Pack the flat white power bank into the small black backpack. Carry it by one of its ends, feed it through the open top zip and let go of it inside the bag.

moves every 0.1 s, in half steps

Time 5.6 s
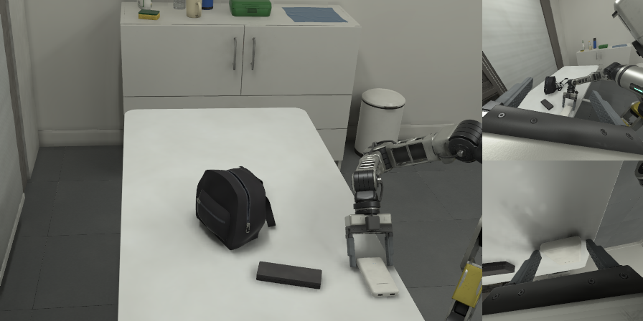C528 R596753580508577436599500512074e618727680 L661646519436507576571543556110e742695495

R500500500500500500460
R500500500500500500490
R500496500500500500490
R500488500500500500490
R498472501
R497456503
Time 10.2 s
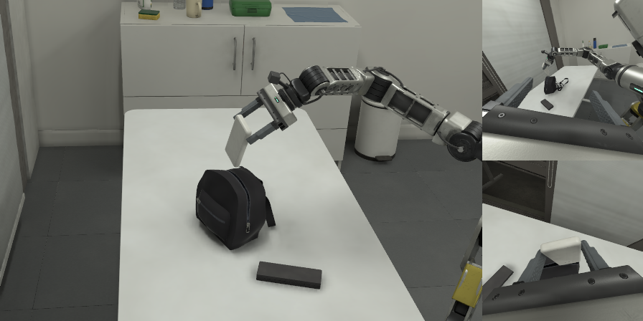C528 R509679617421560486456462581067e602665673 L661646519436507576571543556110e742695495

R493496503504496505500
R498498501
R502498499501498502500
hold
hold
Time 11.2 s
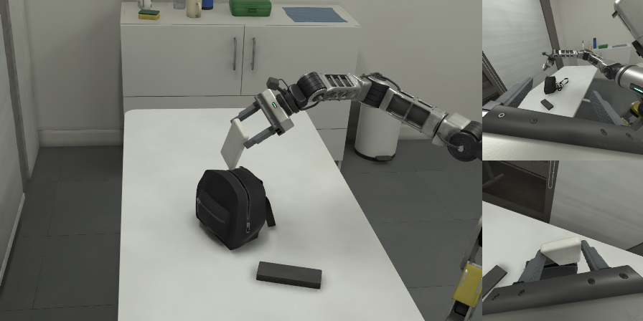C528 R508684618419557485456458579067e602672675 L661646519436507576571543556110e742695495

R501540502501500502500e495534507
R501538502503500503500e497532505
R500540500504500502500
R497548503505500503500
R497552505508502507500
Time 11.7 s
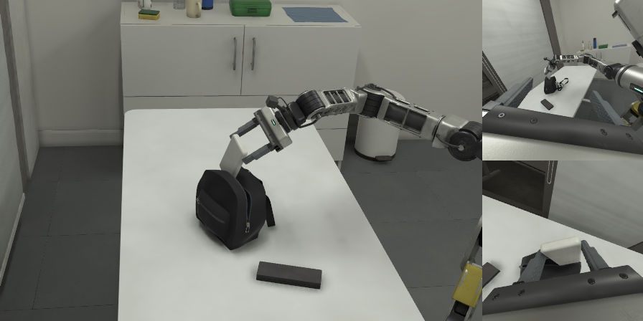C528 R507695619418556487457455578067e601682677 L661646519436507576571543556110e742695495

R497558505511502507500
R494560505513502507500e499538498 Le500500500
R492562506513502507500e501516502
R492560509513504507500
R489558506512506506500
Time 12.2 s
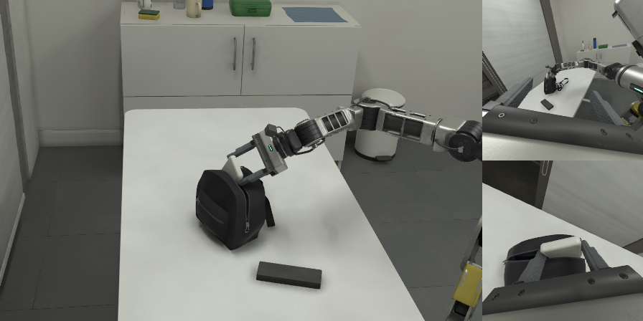C528 R505712620414552495462444573067e600690677 L661646519436507576571543556110e742695495

R485554504512508506500
R484546503512510506500
R486546498511510504500
R487540497508510504500
R490534498505508503500
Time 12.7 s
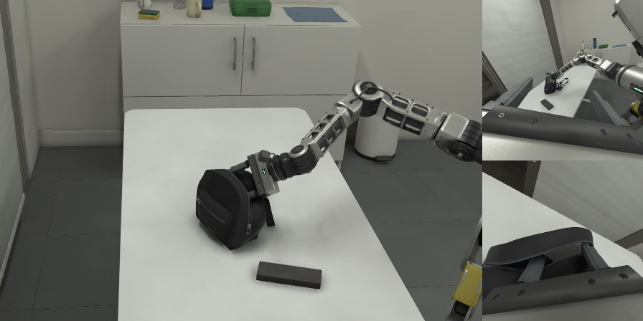C528 R502725621413548508471435570067e596673665 L661646519436507576571543556110e742695495

R492524499
R494514499501504502500
R498506501
R500502500
hold
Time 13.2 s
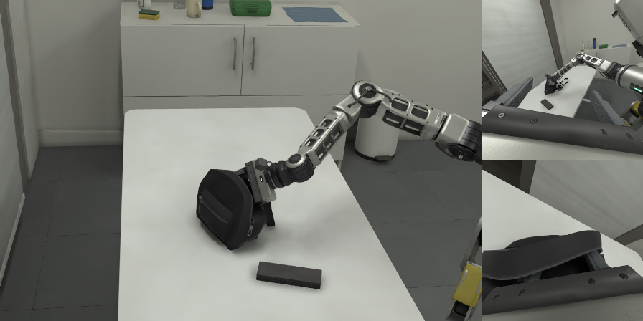C528 R500729620413547510473435571067e594672661 L661646519436507576571543556110e742695495

hold
hold
R498500501501500502518
hold
hold
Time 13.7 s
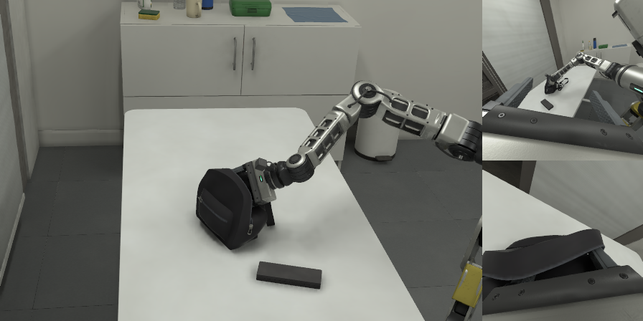C528 R500729620412547510473434570085e594672661 L661646519436507576571543556110e742695495

R502496499
R502486496
R501472492
R501458489
R503442487e506486508
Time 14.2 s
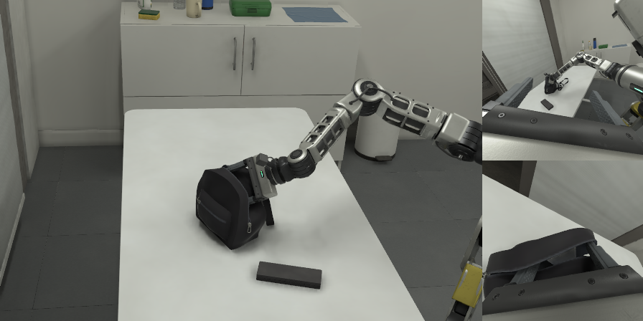C528 R501723619412547511473434570085e595670661 L661646519436507576571543556110e742695495

R502430490e509486511
R507424497
R515420496
R523420497
R529426495
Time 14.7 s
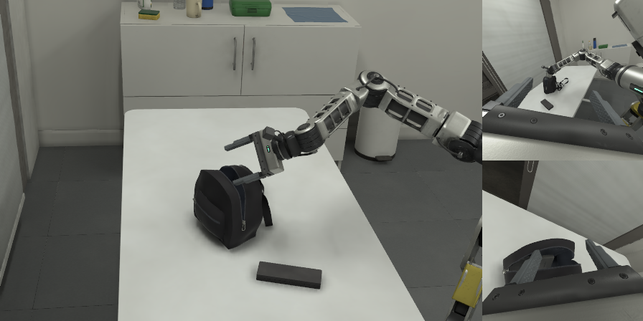C528 R504703617412547511473434570085e598665665 L661646519436507576571543556110e742695495

R525444496e510490515
R516464497
R507486499
hold
R500500500
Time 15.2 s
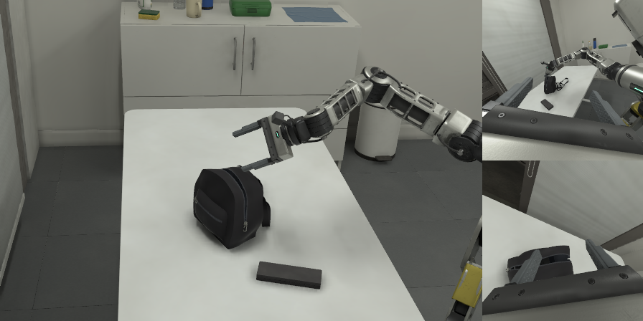C528 R508694616412547511473434570085e600663668 L661646519436507576571543556110e742695495

hold
hold
hold
hold
hold
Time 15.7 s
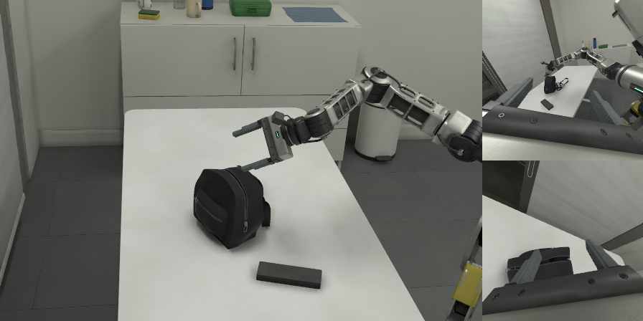C528 R508694617412547511473434570085e600663668 L661646519436507576571543556110e742695495

hold
hold
hold
hold
hold
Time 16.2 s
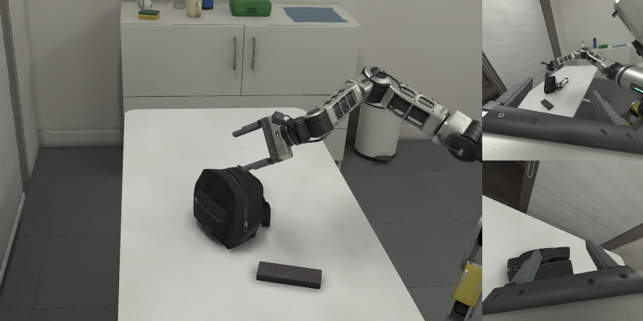C528 R508694617412547511473434570085e600663668 L661646519436507576571543556110e742695495

hold
hold
hold
hold
hold
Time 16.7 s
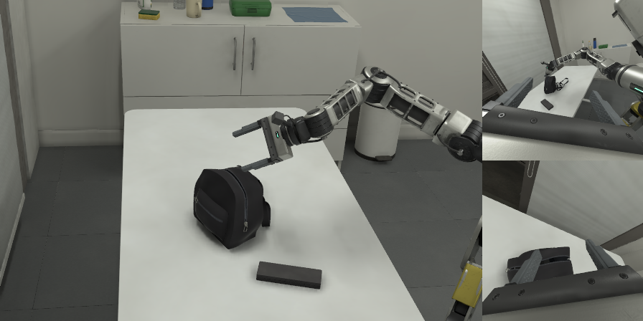C528 R508694617412547511473434570085e600663668 L661646519436507576571543556110e742695495

hold
hold
hold
hold
hold
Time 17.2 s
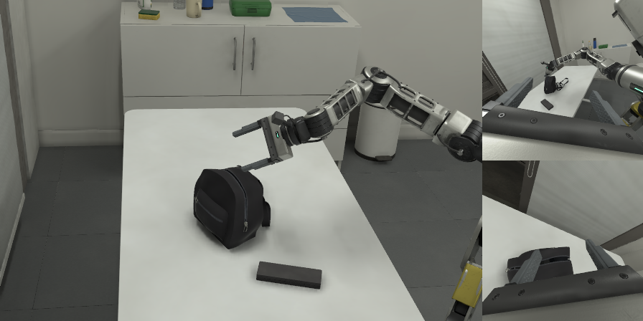C528 R508694617412547511473434570085e600663668 L661646519436507576571543556110e742695495

done
